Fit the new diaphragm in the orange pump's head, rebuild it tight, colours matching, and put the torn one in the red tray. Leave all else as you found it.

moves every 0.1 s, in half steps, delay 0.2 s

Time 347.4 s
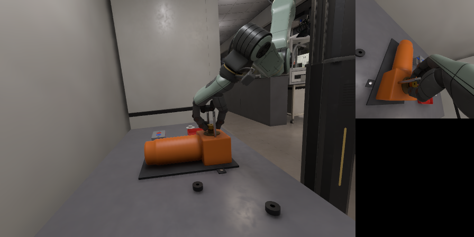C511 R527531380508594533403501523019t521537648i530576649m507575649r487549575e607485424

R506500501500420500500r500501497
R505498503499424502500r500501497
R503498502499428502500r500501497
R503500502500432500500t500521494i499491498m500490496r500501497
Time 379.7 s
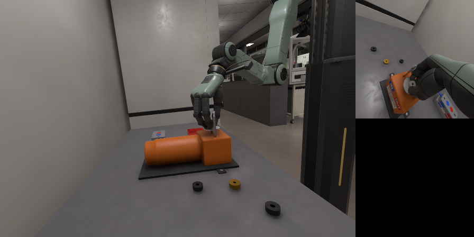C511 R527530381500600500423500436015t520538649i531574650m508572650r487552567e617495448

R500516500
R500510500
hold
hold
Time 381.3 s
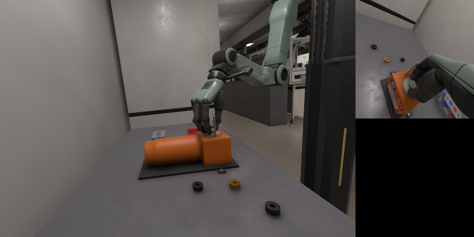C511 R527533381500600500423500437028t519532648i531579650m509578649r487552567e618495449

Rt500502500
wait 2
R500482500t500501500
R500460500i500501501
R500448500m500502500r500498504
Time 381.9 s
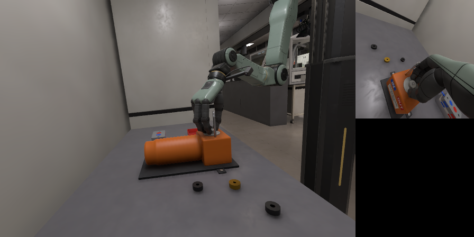C511 R527533381500600500423500436027t519533648i531580650m509577649r487552567e618495449

R500448500501498498500t500500501i500499500r500499506
R500446500t500499501r500499506
R500444500r500499507
R500444500
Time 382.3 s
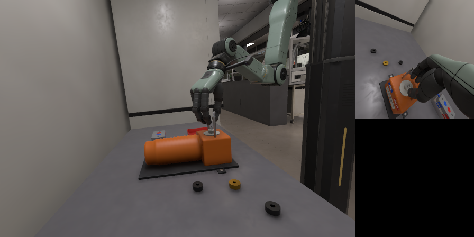C511 R527522381500600500423500436027t519533649i531580650m509579649r487550572e615494447

R499444497r500498505
R502448482
R504458463500498500500t500499500i500501500m499502500
R507492436500496500500t500498500i500503500m499503500
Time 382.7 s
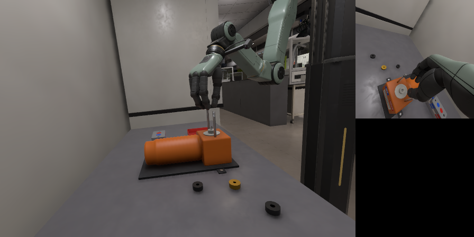C511 R527510381500600500423500436028t519533649i531580650m509579649r487549579e611492444

R510530416500494500500
R511550410500494500500
R510558412500496500500
R510564416497496501500
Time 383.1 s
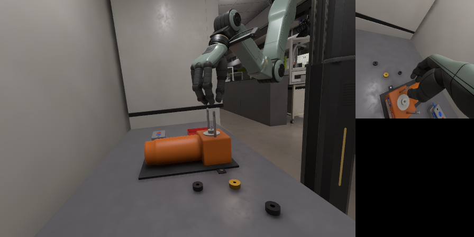C511 R528510366500600500425501433032t519531649i531582650m508582649r487548580e608490436

R510574424497496501500
R508582434499496502500
R508592446499496502500
R506598461
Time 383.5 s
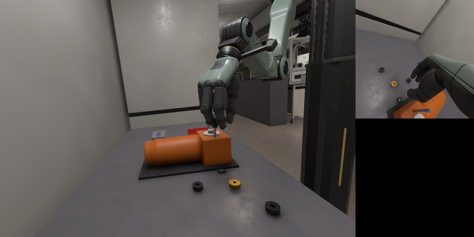C511 R530525348501600501427501431033t519531649i531583650m508582650r487548580e608488430

R504598474497498501500
R501580487
R500556496
R500530500
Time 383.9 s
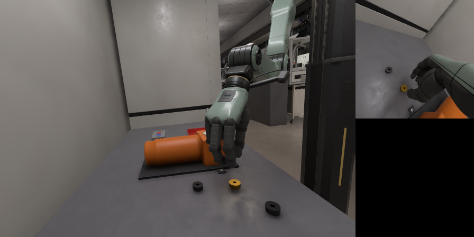C511 R531546340501600501429502430033t519531649i531583650m508582650r487548580e607486427

R501512503
hold
hold
R500500500
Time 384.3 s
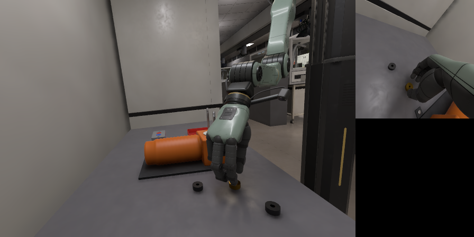C511 R531551340501600500429501430033t519531649i531583650m508582650r487548580e607486427

hold
R500502500
R502516501
R502528501
R502528501
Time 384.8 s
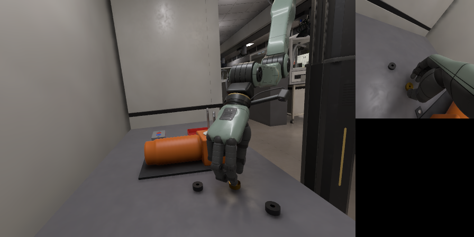C511 R531552340500600500429500430033t519531649i531583650m508582650r487548580e607486427

R500520500499500502500
R500512500
hold
hold
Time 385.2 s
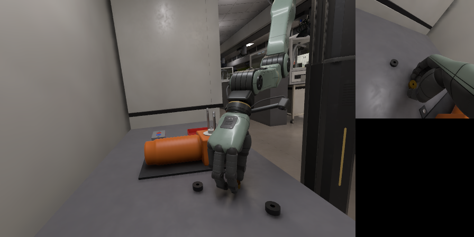C511 R531558340500600500429500430033t519531649i531583650m508582650r487548580e607486427

Rt500503500i500498500m500499500
Rt500507500i500495500m500496500
hold
Rt500506499i500495500m500496500
Rt500504499i500495500m500496500
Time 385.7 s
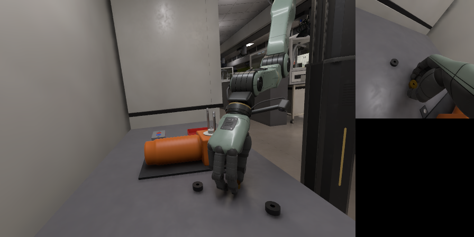C511 R531558340500600500429500430027t519533649i531579650m508580650r487548580e607486427

Rt500501499i500498500m500496500
Rm501500500
Rt501510497i499495498m500497498r500501499
Rt502520494i498491497m500493497r500500496
Rt503526492i498488496m499489496
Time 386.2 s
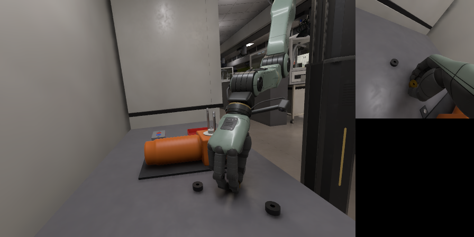C511 R531558340500600500429500430022t519535648i531576650m508577650r487548580e607486427

Rr500500496
Rr500500497
Rt503523492i498488496m500490496r500500497
Rr500501497
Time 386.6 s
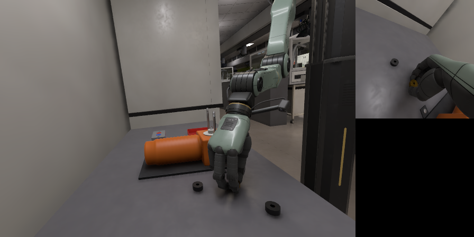C511 R531558340500600500429500430018t519538648i531576650m507576649r487548575e607486427

Rr500501497
R500496500
R500478500r500501497
R499454502
